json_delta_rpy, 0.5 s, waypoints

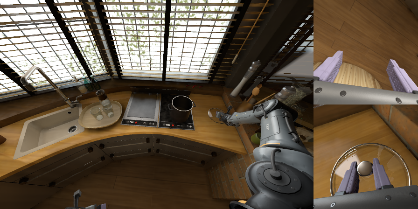R 247 -881 990, 36 -71 -61, -89 -45 0, 31. L 404 230 982, 3 -7 -100, -44 -90 5, 94. Base. Head -43 49. Camera 217 -53 1779, 48 -45 -75, -68 -73 0

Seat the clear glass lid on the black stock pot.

{"right": {"position": {"x": 83.2, "y": 73.7, "z": 157.4}, "rotation": {"roll": -0.2, "pitch": -0.4, "yaw": 11.4}, "grip": 0.25}, "left": {"position": {"x": -0.1, "y": 0.0, "z": -0.3}}}
